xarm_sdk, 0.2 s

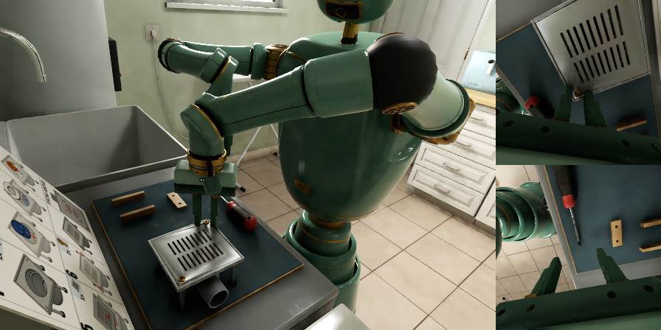R 376 -115 132, 1 -1 -100, 100 -1 1, 60. L 502 60 93, 1 1 -100, 80 -60 0, 20. Base. Camera 754 494 499, -55 -68 -48, -81 59 8
right.set_servo_cartesian([376.4, -115.3, 132.4, 179.4, 0.5, 89.6])
right.set_gripper_position(462)
left.set_servo_cartesian([502.2, 60.4, 93.2, -180.0, -0.6, 53.2])
left.set_gripper_position(152)
base.move(0.0, 0.0, 0.0)

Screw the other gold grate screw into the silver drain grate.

right.set_servo_cartesian([376.5, -115.2, 132.4, 179.4, 0.4, 89.6])
left.set_servo_cartesian([501.3, 60.8, 92.2, -180.1, -0.6, 71.0])
